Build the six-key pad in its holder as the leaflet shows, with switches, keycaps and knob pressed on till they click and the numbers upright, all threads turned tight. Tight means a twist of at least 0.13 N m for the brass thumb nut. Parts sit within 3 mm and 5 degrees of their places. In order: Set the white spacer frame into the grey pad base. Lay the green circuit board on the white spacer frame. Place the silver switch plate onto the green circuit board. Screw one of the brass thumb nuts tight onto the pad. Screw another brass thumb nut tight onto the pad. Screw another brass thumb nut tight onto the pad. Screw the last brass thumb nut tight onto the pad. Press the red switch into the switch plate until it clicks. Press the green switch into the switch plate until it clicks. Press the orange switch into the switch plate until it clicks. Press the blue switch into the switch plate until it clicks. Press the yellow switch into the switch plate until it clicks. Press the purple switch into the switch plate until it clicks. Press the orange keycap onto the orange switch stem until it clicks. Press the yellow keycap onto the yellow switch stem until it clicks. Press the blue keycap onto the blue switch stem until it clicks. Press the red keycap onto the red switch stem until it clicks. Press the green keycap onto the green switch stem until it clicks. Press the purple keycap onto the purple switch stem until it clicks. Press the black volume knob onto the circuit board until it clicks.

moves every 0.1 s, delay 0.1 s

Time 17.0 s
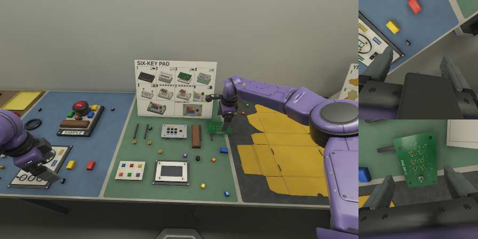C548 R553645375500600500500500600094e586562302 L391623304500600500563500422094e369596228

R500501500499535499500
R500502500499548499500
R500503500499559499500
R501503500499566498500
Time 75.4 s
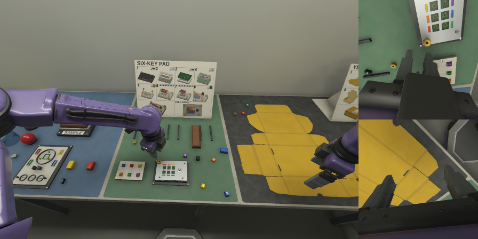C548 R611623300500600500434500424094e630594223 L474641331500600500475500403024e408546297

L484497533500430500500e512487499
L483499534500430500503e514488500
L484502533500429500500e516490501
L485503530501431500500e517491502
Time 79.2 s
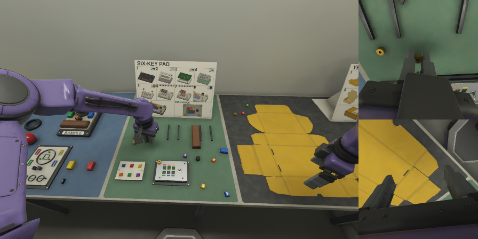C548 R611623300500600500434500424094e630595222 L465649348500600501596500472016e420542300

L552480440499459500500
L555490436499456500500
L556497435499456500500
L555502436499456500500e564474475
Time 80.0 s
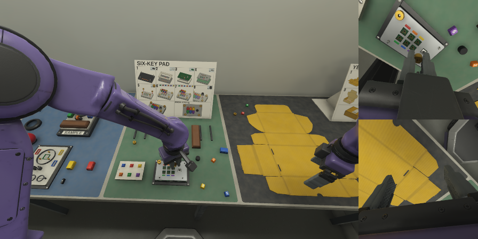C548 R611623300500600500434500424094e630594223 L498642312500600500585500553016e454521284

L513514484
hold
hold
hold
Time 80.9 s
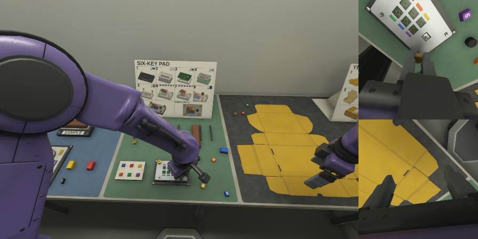C548 R611623300500600500434500424094e630594223 L503647306500600500581500558016e460523284

L500515501
L500510500
L500506500500500500500
L500502500
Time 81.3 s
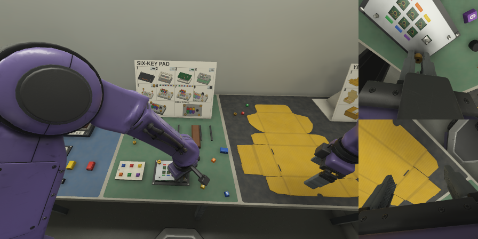C548 R611623300500600500434500424094e630594223 L503651306500600500581500558016e463525285

hold
hold
L500501500500524500500
L500500500500549500500e480508517
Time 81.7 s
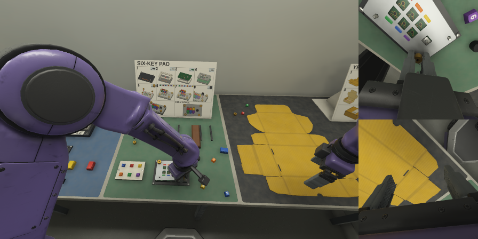C548 R611623300500600500434500424094e630595223 L503651306500600500581500558016e462526286

L500500500500569500500
L500500500500577500500
L500500500500579500500e465520526
L500500500500580500500
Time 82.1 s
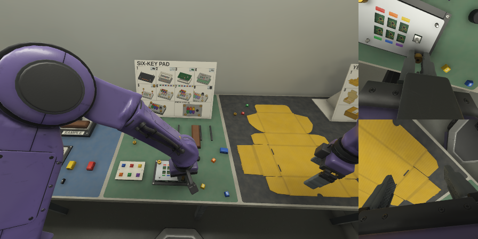C548 R611623300500600500434500424094e630595222 L503652306500600500600500491016e454530292

L500500500500580500500
L500500501500580500500e467528523
L500500500500580500500
L500500501500580500500
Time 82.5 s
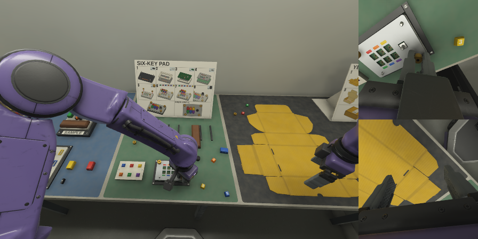C548 R611623300500600500434500424094e630594223 L503651306500600500557500418016e443538300

L500500500500580500500e473531516
L500500500500580500500
L500500500500580500500
L500500500500580500500e480529510
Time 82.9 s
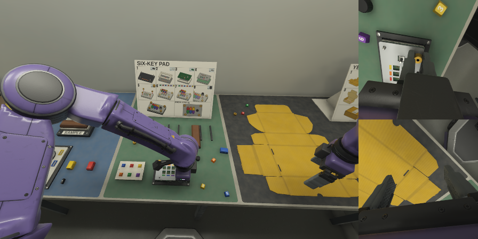C548 R611623300500600500434500424094e630595222 L503651306500600500474500404016e435546304

L500500500500580500500
L500500500500580500500e484528507
L500500500499580500500
L500500500500580500500e486527505
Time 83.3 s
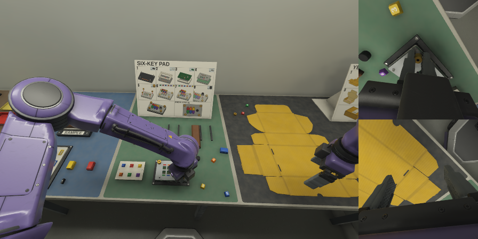C548 R611623300500600500434500424094e630595223 L503651306500600500409500458016e430555307

L500500500500580500500
L500500500500580500500e488525503
L500500500500580500500
L500500500500576500500e490523502
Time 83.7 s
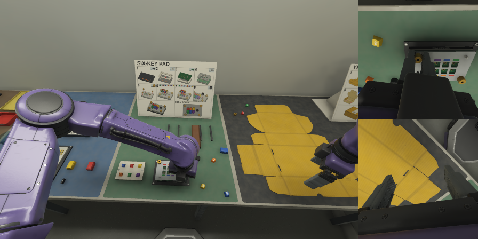C548 R611623300500600500434500424094e630595223 L503651306500600500410500543016e426562308

L500500500500556500500
L500500500500529500510
L500500500500490500507
L500500500500457500500e504489499
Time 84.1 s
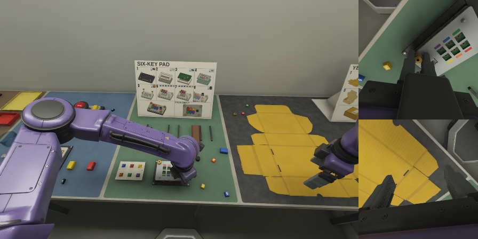C548 R611624300500600500434500424094e630595222 L503652306500600500447500585026e425567308

L500500500500434500500
L500500500500424500500e509480498
L500500500500421500500
L500500500500420500500e511478497
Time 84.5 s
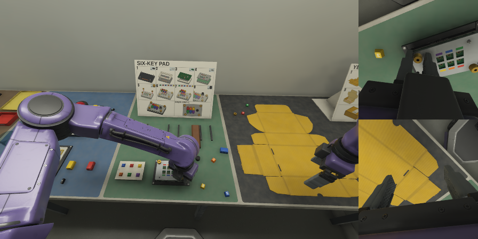C548 R611623300500600500434500424094e630594223 L503651306500600500410500543023e426561308

L500500500500420500500
L500500500500420500500e513476495
L500500500500420500500
L500500500500420500500e516475493
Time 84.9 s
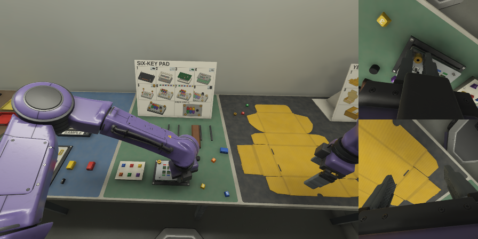C548 R611623300500600500434500424094e630594223 L503652306500600500409500459023e430554307

L500499500500420500500
L500499500500420500500e519474490
L500500500500420500500
L500500500500420500500e523474487
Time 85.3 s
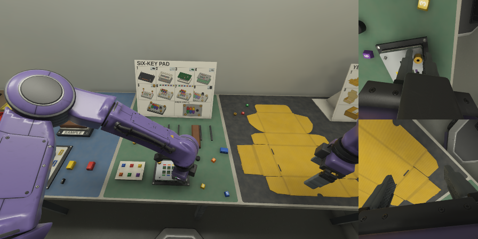C548 R611623300500600500434500424094e630594223 L503652306500600500473500404023e436546304

L500500500500420500500
L499499500500420500500e526474483
L499499500500420500500
L499500500500419500500e530476479
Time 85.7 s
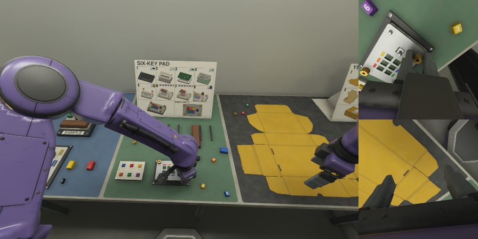C548 R611623300500600500434500424094e630594223 L503652306500600500565500424023e446535298

L500500500500419500500
L500500500500420500500
L500500501500420500500e531483476
L500499501500420500500
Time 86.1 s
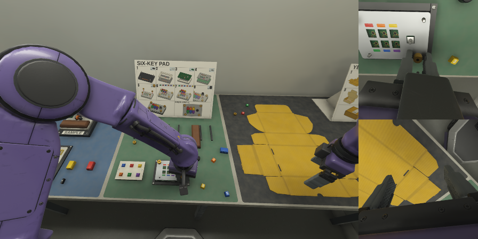C548 R611623300500600500434500424094e630594223 L503652306500600500600500502023e457528290

L500499501500420500500e520491484
L499500501500420500500e511495491
L500500500500420500500e504498497
L499500500500424500500e502499498
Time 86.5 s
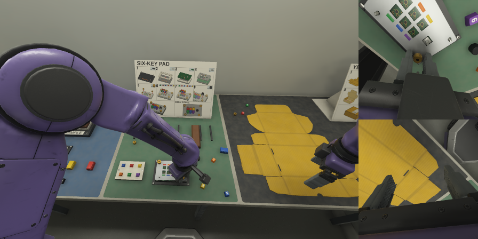C548 R611623300500600500434500424094e630594223 L503652306500600500571500571023e462526287

L500500500500445500500
L500500500500468500500e500500499
hold
hold
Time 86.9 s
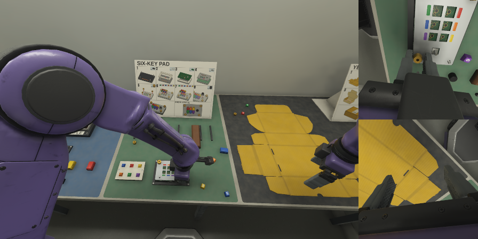C548 R611623300500600500434500424094e630595223 L503652306500600500509500600023e462526286

hold
hold
L500500499500525500488
L500500499500549500500e481507516
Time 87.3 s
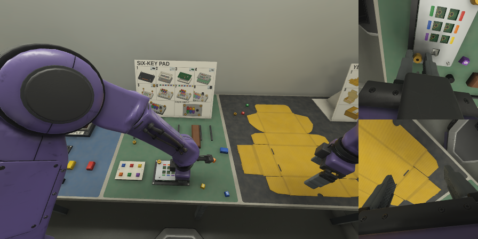C548 R611623300500600500434500424094e630594223 L503651306500600500508500600023e462526286

L500500499500569500500
L500500500500577500500e468516525
L500500501500579500500
L500500501500580500494e465523525
